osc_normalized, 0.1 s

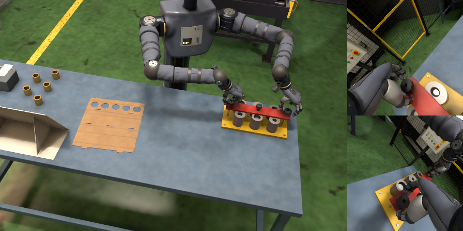R 508 107 122, 0 0 -100, -2 100 0, 50, tips 15 14 124, 24 79 125, 6 80 126, -10 40 66, -22 39 59. L 636 365 123, 1 -1 -100, -71 -71 0, 51, tips 15 -14 124, 24 -80 126, 6 -80 126, -10 -40 66, -21 -39 60. Base. Camera 1678 -592 1371, -66 22 -72, 27 96 5

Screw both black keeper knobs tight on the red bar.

[-0.001, 0.000, -0.003, 0.000, 0.003, 0.301, -0.05, 0.000, 0.000, 0.000, 0.000, 0.000, 0.000, 0.000, 0.000, 0.000, 0.000, 0.000, 0.000, 0.000, 0.000, 0.000, 0.001, 0.003, -0.001, 0.002, -0.002, 0.299, -0.05, 0.000, 0.000, 0.000, 0.000, 0.000, 0.000, 0.000, 0.000, 0.000, 0.000, 0.000, 0.000, 0.000, 0.000, 0.000, 0.000, 0.000, 0.000]
